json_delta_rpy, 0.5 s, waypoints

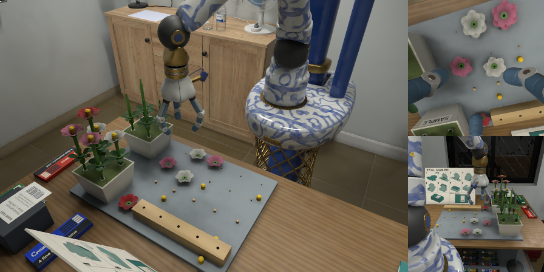R 433 -165 960, -1 -1 -100, 70 71 -1, 68, tips 0 -42 147, 37 21 147, -36 21 147. Base. Camera 968 263 1426, -67 -44 -60, -54 84 -1

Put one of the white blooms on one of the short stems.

{"arm": {"position": {"x": 38.8, "y": 35.5, "z": -88.1}, "rotation": {"roll": 0.5, "pitch": -0.3, "yaw": -6.2}, "grip": 0.49, "thumb": {"thumb_x": 0.0, "thumb_y": 0.1, "thumb_z": 0.0}, "index": {"index_x": 0.3, "index_y": 0.5, "index_z": -0.3}, "middle": {"middle_x": -1.1, "middle_y": 0.5, "middle_z": 0.0}}, "base": {"forward": -0.1, "left": 0.0, "turn_left": 0.0}}
